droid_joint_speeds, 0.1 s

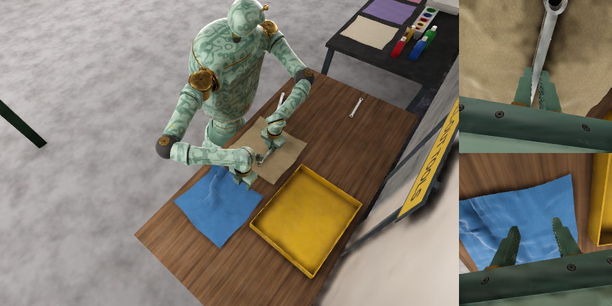R joints 82 75 -73 110 -130 110 -92, 448 -399 105, 0 1 -100, 100 0 0, 48. L joints 85 -10 -92 78 108 -105 30, 413 -127 27, 0 -1 -100, 100 -3 0, 11. Torso joints 263. Base. Camera 760 -791 1106, -38 40 -83, 77 64 -5

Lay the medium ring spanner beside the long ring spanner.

[0.00, 0.00, 0.00, 0.00, 0.00, 0.00, 0.00, 0.56, 0.00, 0.00, 0.00, 0.00, 0.00, 0.00, 0.00, 0.77, 0.000, 0.000, 0.000, 0.00]
